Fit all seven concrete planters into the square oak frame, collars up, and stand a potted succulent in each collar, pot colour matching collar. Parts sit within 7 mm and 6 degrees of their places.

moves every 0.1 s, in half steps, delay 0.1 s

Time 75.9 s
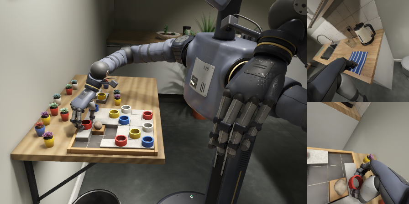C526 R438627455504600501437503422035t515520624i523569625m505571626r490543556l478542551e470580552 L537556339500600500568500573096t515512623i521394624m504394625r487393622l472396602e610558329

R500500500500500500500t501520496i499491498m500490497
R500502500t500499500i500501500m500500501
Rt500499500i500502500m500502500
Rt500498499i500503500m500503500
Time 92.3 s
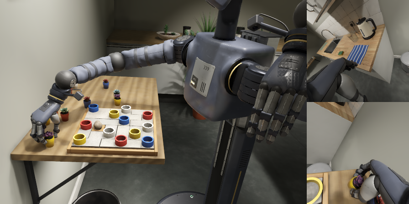C526 R410629431500600500438500422031t515521625i524566626m506567625r490540566l479539559e460581523 L556556350500600500563500577096t515512623i521394624m504394625r487393622l472396602e628557339

R502478500t501508499i500496499m500497499r500500497
R504454500r500500497l501501498e495474507
R516430501i499495499l501501498e493464511
R536418499r500500497l500501498e493460513
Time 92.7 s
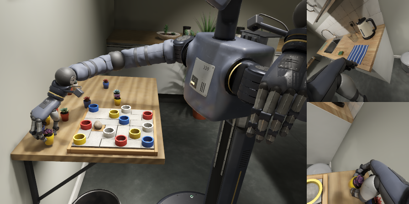C526 R410623431500600500438500422030t515522625i524566626m506568625r490540562l479540556e459577524 L556556350500600500563500577096t515512623i521394624m504394625r487393622l472396602e628557339

R564430496e498472518
R586456496r500501498l500500498e502486522
R594482498
R588502498
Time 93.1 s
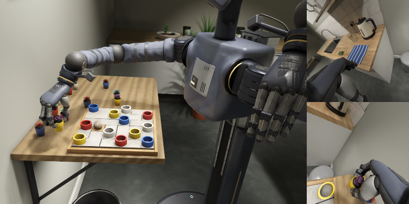C526 R426610431499600500438499422030t515522625i524566626m506568625r490541559l479541554e459573529 L556556350500600500563500577096t515512623i521394624m504394625r487393622l472396602e628557339

R566518498
R540522498
R518514498
hold
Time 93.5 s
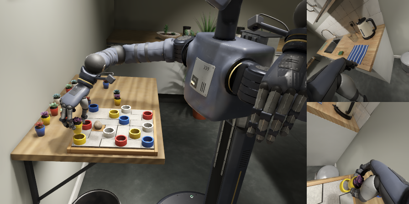C526 R438613431500600500438500422030t515522625i524566626m506568625r490541559l479541553e460575530 L556556350500600500563500577096t515512623i521394624m504394625r487393622l472396602e628557339

hold
hold
hold
R502510498500500498500
R502522496
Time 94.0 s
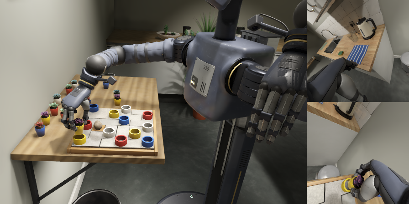C526 R439614430500600500438500422030t515522625i524566626m506568625r490541559l479541553e460576530 L556556350500600500563500577096t515512623i521394624m504394625r487393622l472396602e628557339

R500532496
R500536500
R500530502
R500520502
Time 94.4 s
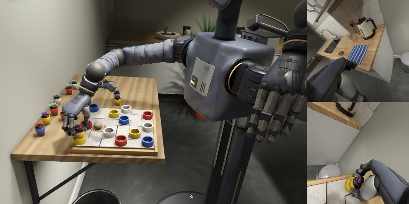C526 R439621430501600500438500422030t515522625i524566626m506568625r490541559l479541553e461579530 L556556350500600500563500577096t515512623i521394624m504394625r487393622l472396602e628557339

hold
R500502500
hold
hold
R500500500t501505499i500497499m500498500
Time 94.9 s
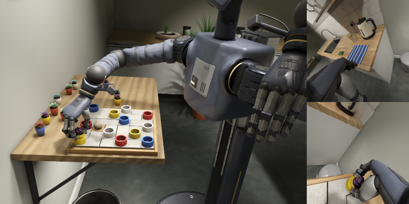C526 R439622430501600500438500422030t515522625i524566626m506568625r490541559l479541553e461580530 L556556350500600500563500577096t515512623i521394624m504394625r487393622l472396602e628557339

R500502500t500502500i500499500m500499500
Rt500499500i500501500m500501500
Rt500498500i500502500m500502500
Rt500497500i500504500m500504500
Rt500496500i500505500m500505500
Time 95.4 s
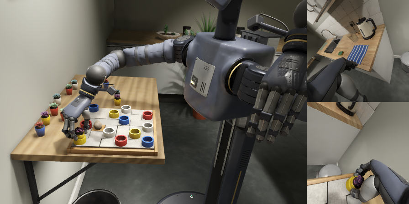C526 R439623430501600500438500422033t515520625i524568626m506569625r490541559l479541553e461580530 L556556350500600500563500577096t515512623i521394624m504394625r487393622l472396602e628557339

Rt500501500m500501500r500500502l500499502
R500484502t500494500i500510500m500508500r500500504l500499504
R499464506t500494500i500510500m500509500
R488450521500496500500r499500503l500500503e498468520
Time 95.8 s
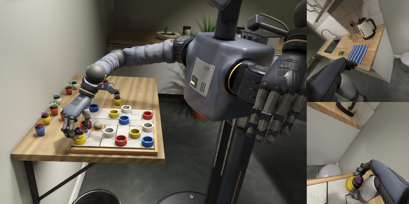C526 R439620430501600500438500422044t515517625i524576626m506576625r491541561l479539556e461580530 L556556350500600500563500577096t515512623i521394624m504394625r487393622l472396602e628557339

R475444538500488500500
R465450559500480500500r500500502l500500502
R456466574500472500500r500500502
R453484582500468500500
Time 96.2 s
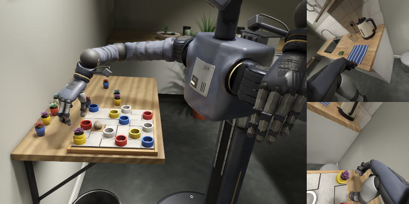C526 R432610440501600500447500415054t515512625i524581626m506581625r490541564l478539558e461573537 L556556350500600500563500577096t515512623i521394624m504394625r487393622l472396602e628557339

R451494585500466500500l501500501
R449498583500466500500r500499501
R449500583500466500500
R451506583500466500500
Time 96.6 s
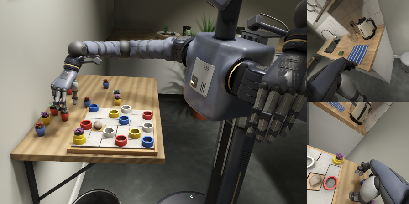C526 R421608458501600500470500405054t515512625i524581626m506582625r490541566l479539559e466572548 L556556350500600500563500577096t515512623i521394624m504394625r487393622l472396602e628557339

R453514582500466502500
R458526574500470502500
R465540561502480500500e502506502
R475544540502488500500
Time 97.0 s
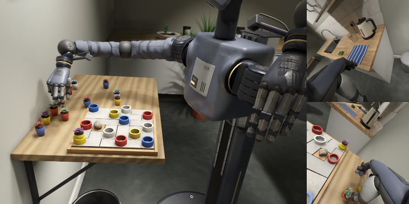C526 R411612475501600499493499400054t515512625i524581626m506582625r490540566l479539560e468573552 L556556350500600500563500577096t515512623i521394624m504394625r487393622l472396602e628557339

R488538519
R496526504
hold
hold
